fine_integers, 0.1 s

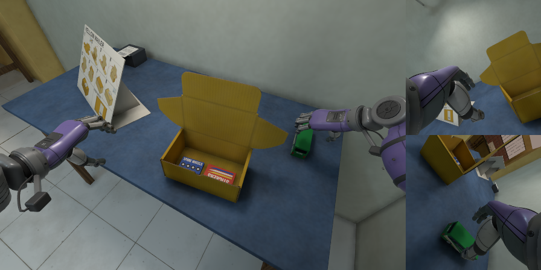R 568 -356 118, 37 -18 -91, 44 90 0, 76, tips 15 1 124, 21 92 125, 4 92 125, -13 93 122. L 443 238 216, 47 -30 -83, -82 22 -53, 62, tips 15 -8 125, 21 -85 125, 4 -85 126, -12 -86 122. Base. Head 0 48. Camera 139 0 591, 67 0 -74, 0 -100 0
56808,-35622,11842,6170,26493,-1312,7614,1459,119,12418,2141,9226,12502,374,9239,12536,-1253,9264,12188,44275,23762,21647,-16642,22802,-7949,6170,1504,-840,12459,2074,-8520,12548,399,-8500,12570,-1233,-8575,12176,0,0,0,10,8364

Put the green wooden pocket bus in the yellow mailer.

59012,-35626,9144,6216,26445,-1339,7647,1469,92,12416,2139,9242,12501,377,9255,12538,-1251,9281,12187,44260,23757,21666,-16633,22802,-7958,6173,1513,-813,12460,2073,-8583,12575,400,-8515,12573,-1232,-8589,12178,-4,2,-1,15,8363
